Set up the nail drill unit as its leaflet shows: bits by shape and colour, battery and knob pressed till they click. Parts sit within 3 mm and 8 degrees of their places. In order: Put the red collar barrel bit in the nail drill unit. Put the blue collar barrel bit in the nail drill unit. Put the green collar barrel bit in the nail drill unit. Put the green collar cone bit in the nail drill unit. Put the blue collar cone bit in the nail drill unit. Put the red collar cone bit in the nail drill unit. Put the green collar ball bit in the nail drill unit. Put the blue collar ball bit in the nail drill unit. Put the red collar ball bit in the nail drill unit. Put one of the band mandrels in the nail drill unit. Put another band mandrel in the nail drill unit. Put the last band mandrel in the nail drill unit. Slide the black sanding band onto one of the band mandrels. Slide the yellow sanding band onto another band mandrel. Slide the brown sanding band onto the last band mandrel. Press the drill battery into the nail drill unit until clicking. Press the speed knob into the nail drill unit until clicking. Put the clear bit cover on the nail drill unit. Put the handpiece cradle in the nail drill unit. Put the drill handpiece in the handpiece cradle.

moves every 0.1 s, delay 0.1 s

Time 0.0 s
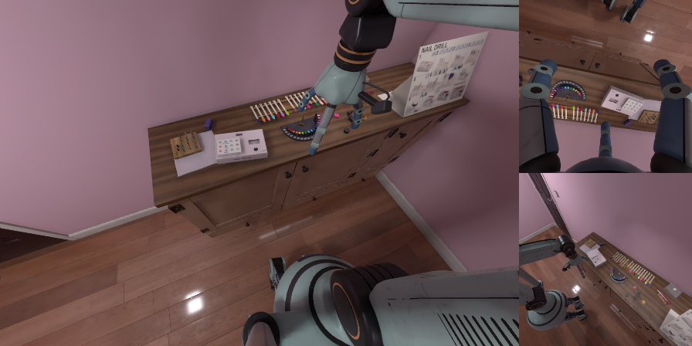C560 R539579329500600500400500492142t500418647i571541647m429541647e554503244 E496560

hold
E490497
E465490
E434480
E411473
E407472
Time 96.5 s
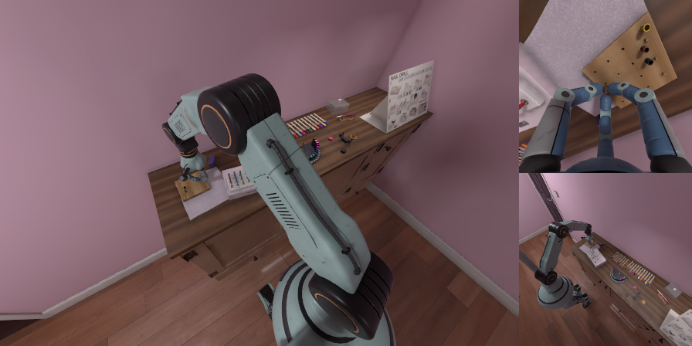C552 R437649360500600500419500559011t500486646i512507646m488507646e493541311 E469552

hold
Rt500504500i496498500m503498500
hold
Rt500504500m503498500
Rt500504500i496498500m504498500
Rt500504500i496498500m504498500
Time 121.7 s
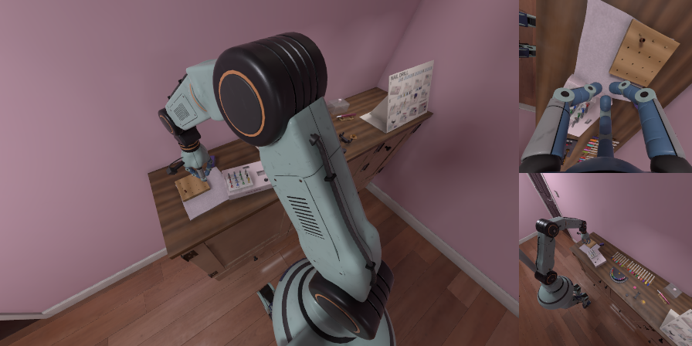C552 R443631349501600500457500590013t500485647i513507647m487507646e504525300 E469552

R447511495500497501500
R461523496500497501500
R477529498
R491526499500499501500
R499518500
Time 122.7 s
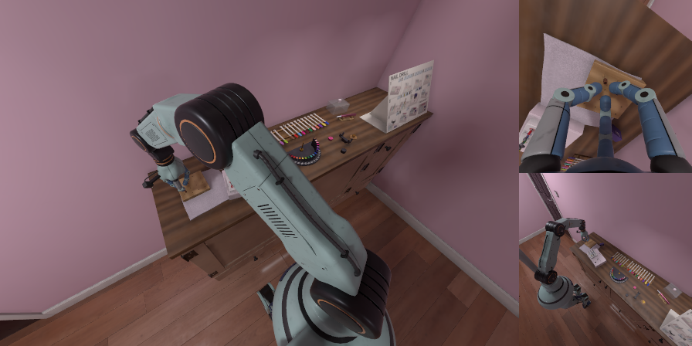C552 R422645346500600500452500588013t500485647i513507647m487507646e486541305 E469552

R500514500
R500514500
R501513500
R501511500
R500506500
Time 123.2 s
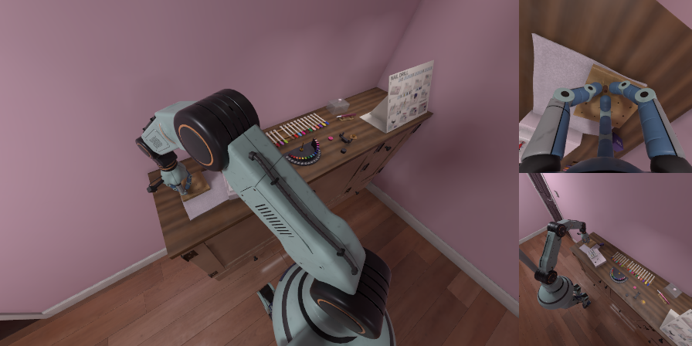C552 R422652346500600500452500588013t500485647i513507647m487507646e484544306 E469552

hold
hold
Rt500505500i495497500m504498500
hold
Rt500505500i495497500m504498500
Rt500505500i495497500m504497500
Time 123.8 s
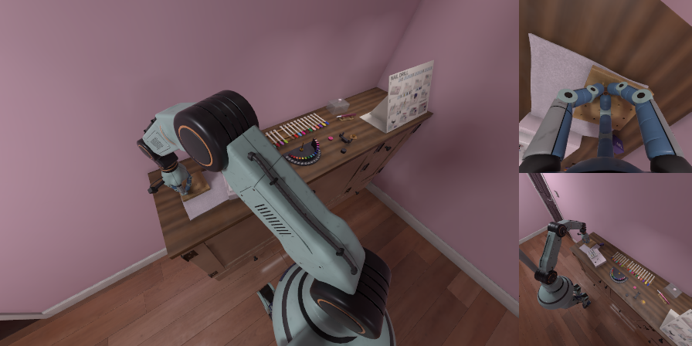C552 R422653346500600500452500588006t500489647i510505647m490506647e484545306 E469552

Rt500502499i496498498m503498499
Rt500505497i492496495m507496496
Rt500508495i488494492m511494492
Rt500509495m511494492
R500499500m511494493
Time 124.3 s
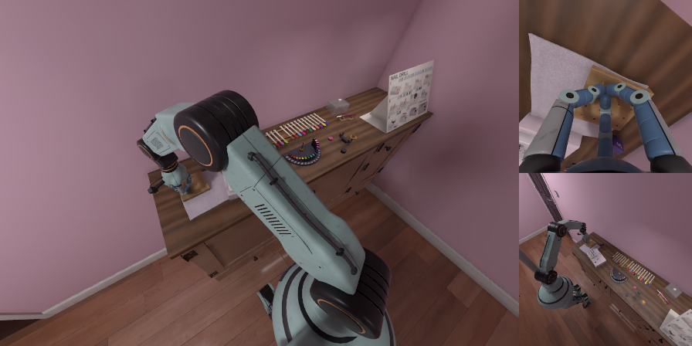C552 R422653346500600500452500588003t500491646i508505647m491505646e484545306 E469552

R500491500m510494494
R500482500
R500470500500502500500i490494493
R502461501500504500500
R509456503500509500500
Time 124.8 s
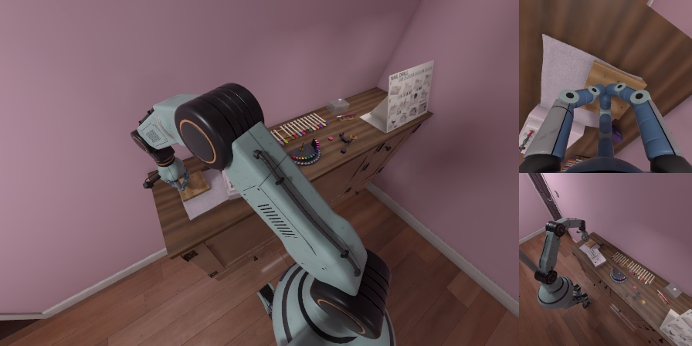C552 R422643346500600500454500589003t500491646i508505646m491505646e486541304 E469552

R520457506500514500500
R537471510500517500500
R551487515500520499500
R557495517499522499500
R558496517499522500500
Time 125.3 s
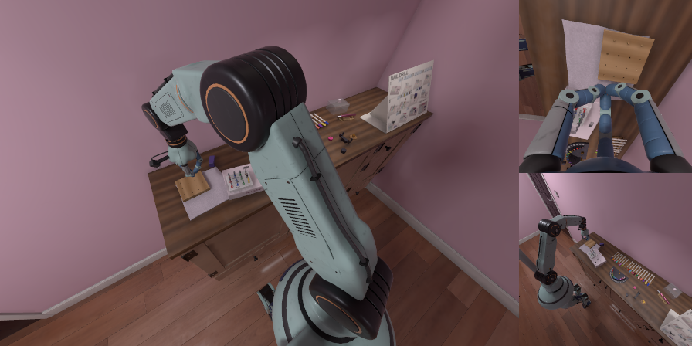C552 R443627353500600500486500599003t500491646i508504646m491505646e503527302 E469552

R557497516500522500500
R556497515500522499500
R556496516500520499500
R555497517500518499500
R549502514500515499500
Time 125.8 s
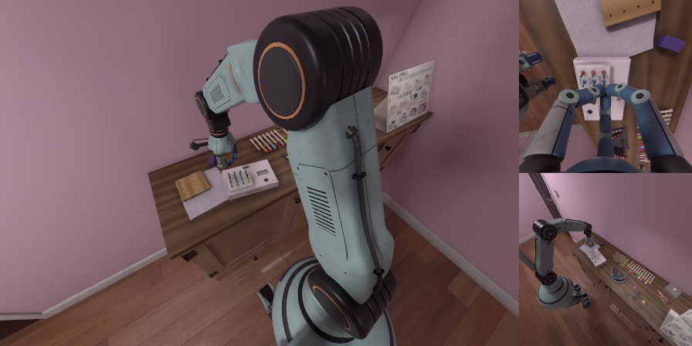C552 R470626361499600500522500598003t500491646i508504646m491505646e515520301 E469552

R540508511500511499500
R524514507501507499500
R509517503
R501511501500501499500
hold
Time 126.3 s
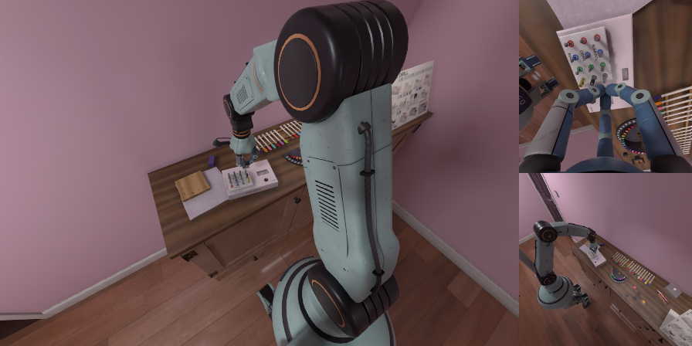C552 R485631365500600500536500593003t500491646i508504646m491505646e521519302 E469552

hold
hold
R500501500
R500504499
R500506499
R500506499
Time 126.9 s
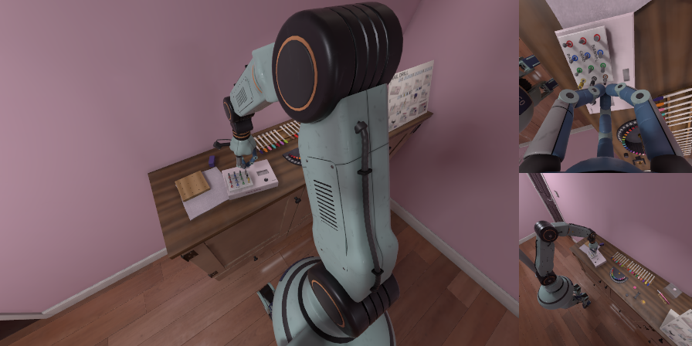C552 R485633365500600500536500593003t500491646i508504646m491505646e520520303 E469552

R501505499
R500504500
R500504500
R500504500i490495495
R500504500
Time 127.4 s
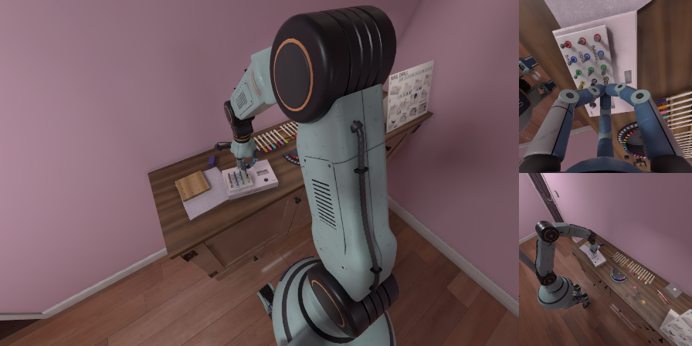C552 R485635365500600500536500593003t500491646i508504646m491505646e520521304 E469552

R500504500
R500504500
R500505500
R500505500
R500505500
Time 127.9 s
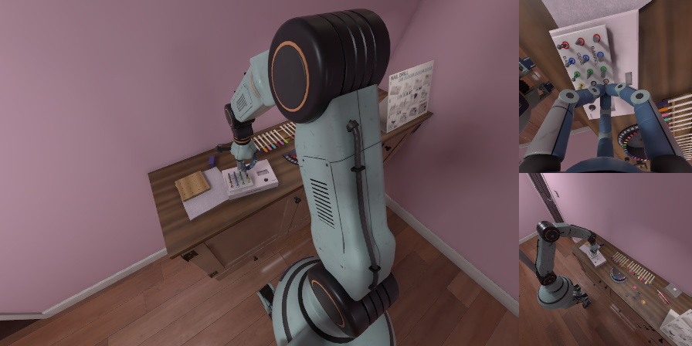C552 R485638365500600500536500593003t500491646i508505647m491505646e519522305 E469552

R499504500
R499504500
R500503501
hold
R500500500
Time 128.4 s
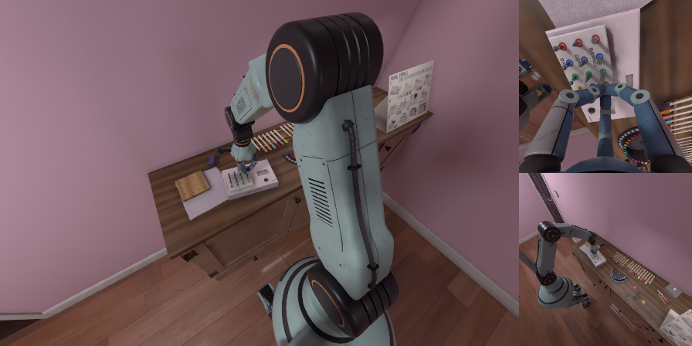C552 R485640365500600500536500593003t500491646i508505647m491505646e518522306 E469552

hold
hold
Rt500505498i494496497m506497497
Rt500501500i499499500m501499500
Rt500498500i501501500m498501500
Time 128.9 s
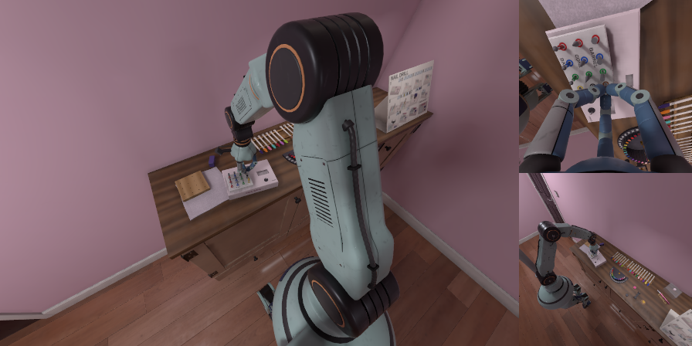C552 R485640365500600500536500593003t500491646i509505647m491505646e518522306 E469552

Rt500496500i503502500m497502500
Ri503502499m497502499
hold
Rt500498500i502501500m499500500
hold
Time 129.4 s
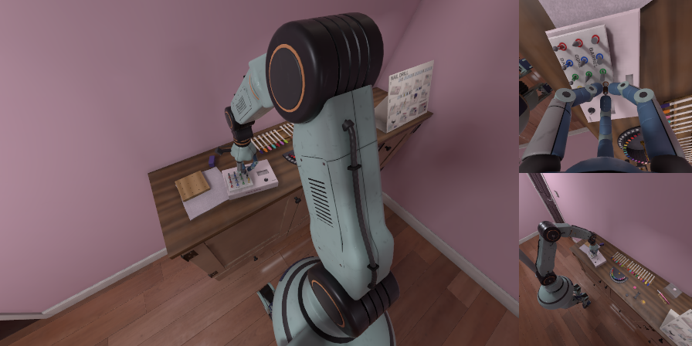C552 R485640365500600500536500593012t500487647i512507646m488507646e518522306 E469552

hold
Rm499500501
hold
hold
R500489500t500490500i508505500m492505500
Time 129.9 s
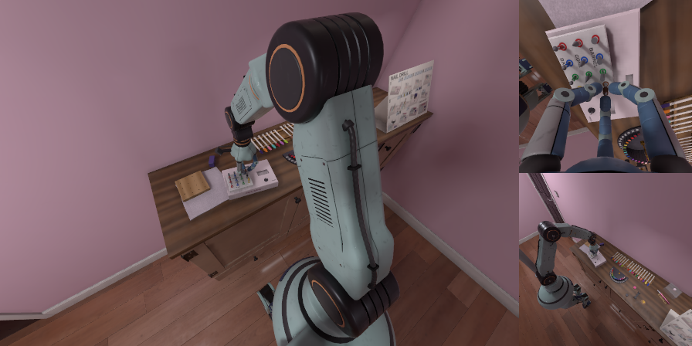C552 R485640365500600500536500593013t500486647i512507647m487507647e518522306 E469552

R498478501500498500500t500483500i515509500m486508500
R487476507500487499500
R475481514500475498500i509505500
R468491518499467497500
R466501519499462496500
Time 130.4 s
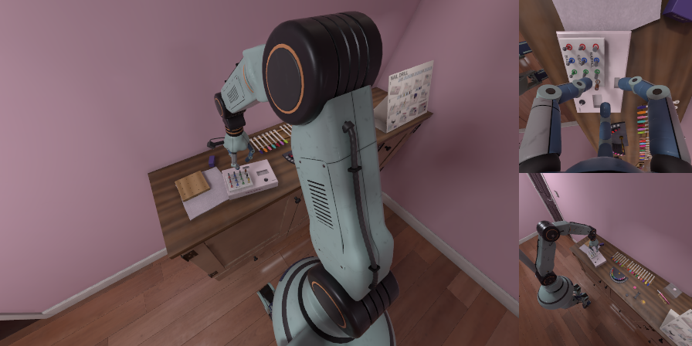C552 R478630369502600500512499599045t500469647i526515647m474515647e517522305 E469552

R467505519499460496500
R469505517498461497500
R471505516498461497500
R471506516497461497500
R471505516497461497500
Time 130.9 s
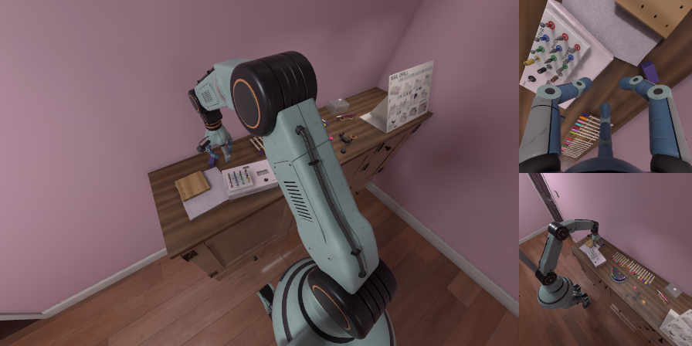C552 R461632378509600501442505581046t500469647i527515647m473515647e505534314 E469552

R470505517496460496500
R469505517496461496500
R467507518496462497500
R468511519495464497500
R471517518495468497500
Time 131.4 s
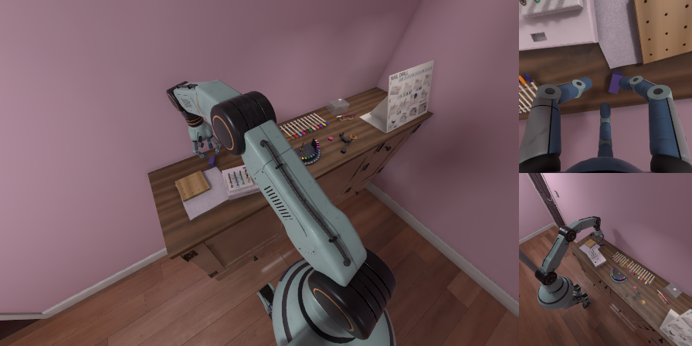C552 R444635387515599501403515521046t500469647i527515647m473515647e493553322 E469552

R482521511497479498500
R495520505499490499500
R501512501
hold
hold
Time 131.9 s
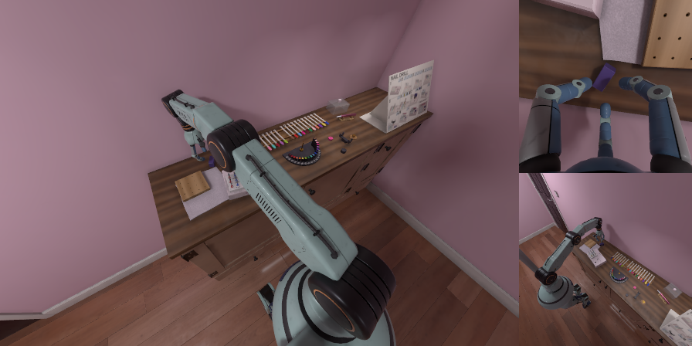C552 R438644391518598501402518493046t500469647i527515647m473515647e485572327 E469552

hold
R500507500500499500500
R502513500
R503517501
R502517501
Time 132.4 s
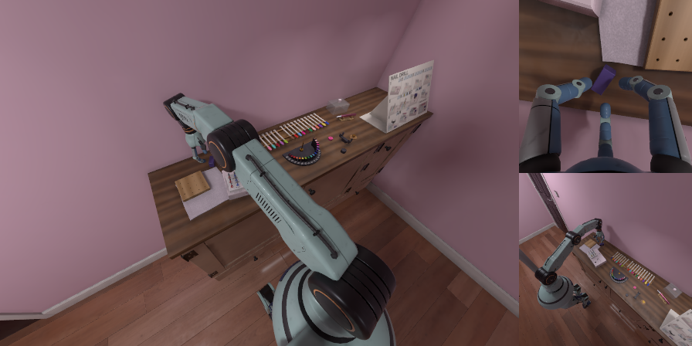C552 R438648391518598501402518493046t500469647i527515647m473515647e485572328 E469552

R502516500
R502512500
R502507500
hold
hold
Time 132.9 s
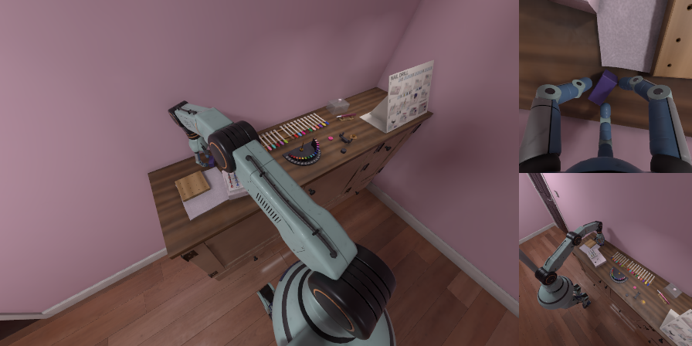C552 R439654391518598501402518493046t500469647i527515647m473515647e486573328 E469552

hold
Rt500505500i496498500m505497500
hold
Rt500505500i496498500m505497500
Rt500505500i496497500m505497500
Rt500505500i496497500m505497500
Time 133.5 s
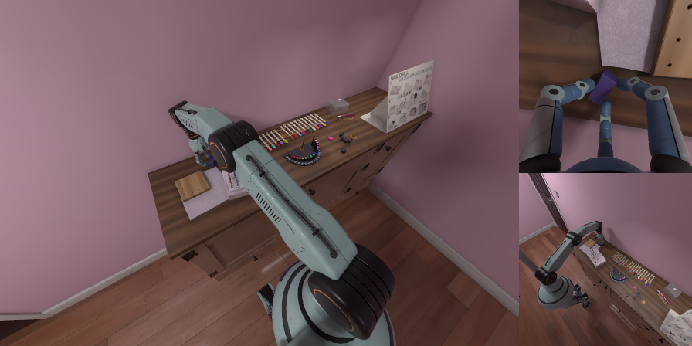C552 R439654391518598501402518493036t500474647i523513647m478513647e486573328 E469552

Rt500501500i495497500m503499500
Rt500500499m500500499
Ri494497499
Ri494496499
hold
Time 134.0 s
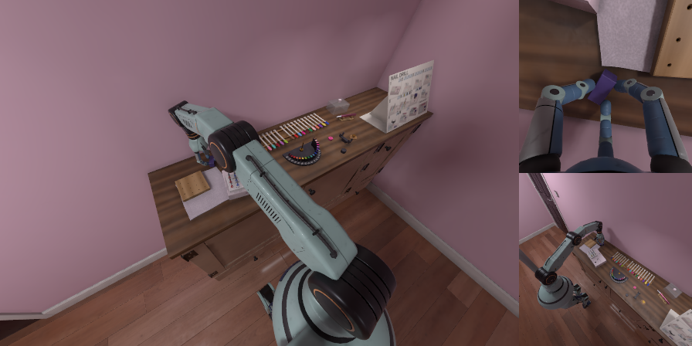C552 R439654391518598501402518493032t500474647i519512647m479512647e486573328 E469552

Rt500501500i495496500
Ri495496499
Rt500504499i494496497m505497498
Rt500513495i486491491m514492493
Rt500519492i479486485m522487488
Rt500520491i479485485m520488488
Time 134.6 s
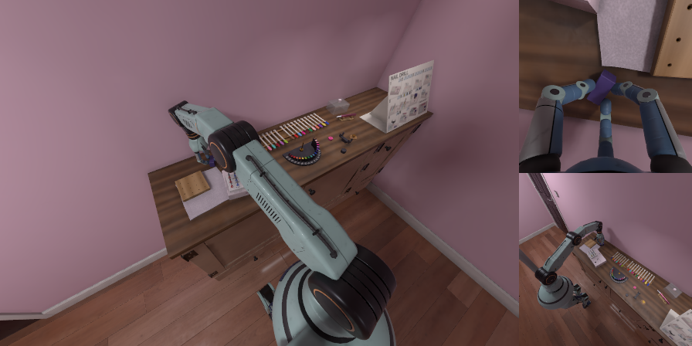C552 R439654391518598501402518493019t500475646i509510644m488509643e486573328 E469552

R500498500t500520491i484486488m514489491
R500491500t500521490i490486491m508490494
R500482500i491487492m510490493
R503469499500505500500t500521491
R507459497500511500500t500518492i494487494m507491494
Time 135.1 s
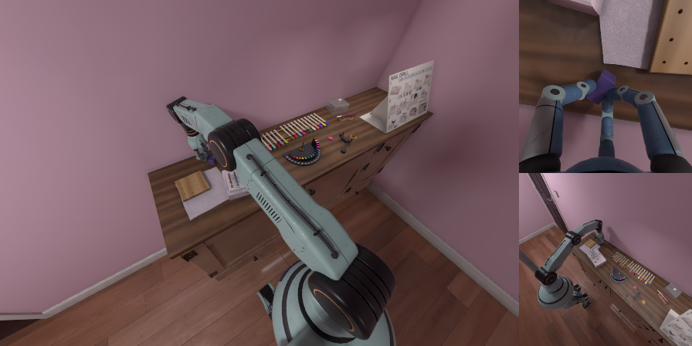C552 R439648391518598501402518493015t500475646i505509642m492509642e486571328 E469552

R518453494500517500500
R530455491500522500500t500514495i498489497m503493497
R543464487500526500500t500509497i504491500m498495500
R552477484499529500500t500506498i507494502m494499502
R556489482499531500500t500505499i501496500m496499502
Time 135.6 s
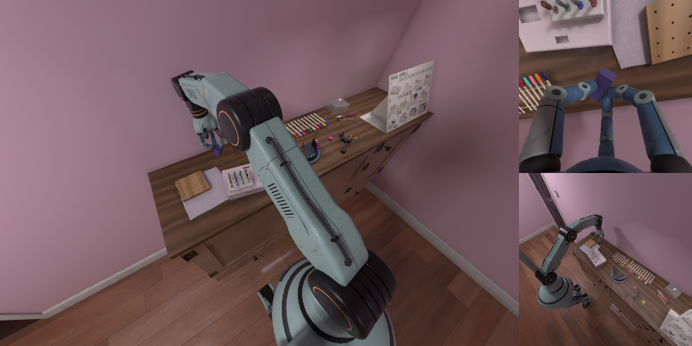C552 R455627387516599495406517531008t500482644i507503643m492506641e495551324 E469552

R558496481499532500500t500501501i497501500m499501502
R556499482499531500500t500499503i500503503m498502504
R535500489500519499500t500500502i500502503m499501503
R513500496500507499500t500502502i500501503m500500503
Rt500504501i497498501m503498501
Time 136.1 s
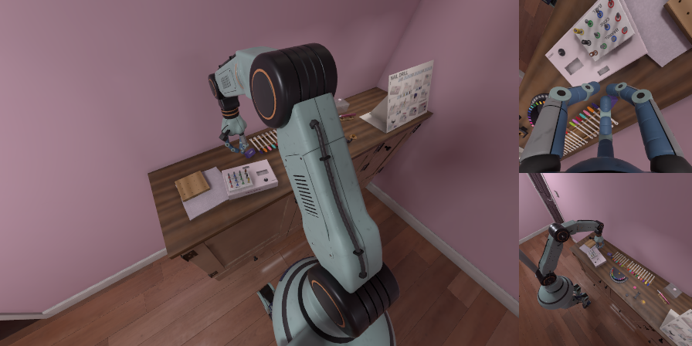C552 R479625379512599488431517570012t500482646i509505646m487508646e512532317 E469552

Rt500505500i496497500m504497500
R500500500500500500500t500506500i496497500m505497500
Rt500506500m505497500
Rt500505500m505497500
R500498501t500493499i510506499m494504499
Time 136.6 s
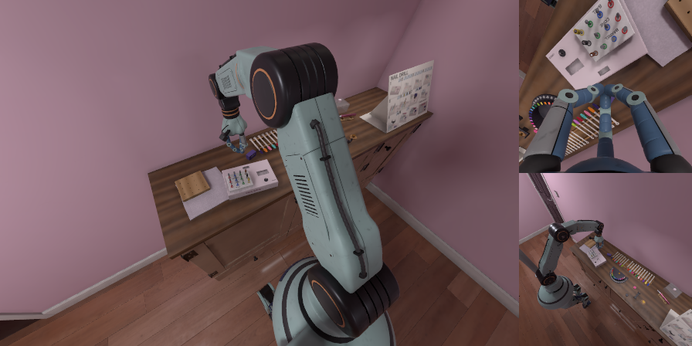C552 R479625379512599488431517570001t500490647i506503648m492505648e513532316 E469552

R502490504t500485499i520512499m483510499
R505488511501499502500t500479499i520512499m481511499
R509501523503498503500t500485500i515509500
R513518534504497504500
R515528542505497506500
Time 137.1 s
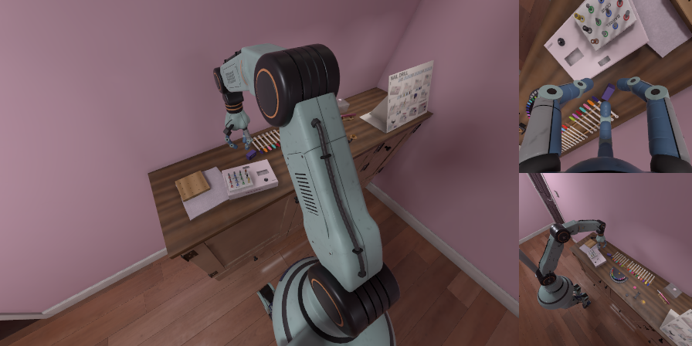C552 R483625389508599492429512569044t500469646i526515647m474515647e514534321 E469552

R515531542506497506500
R513532533506497505500
R509531523505498504500
R505526512503499502500
R502519504
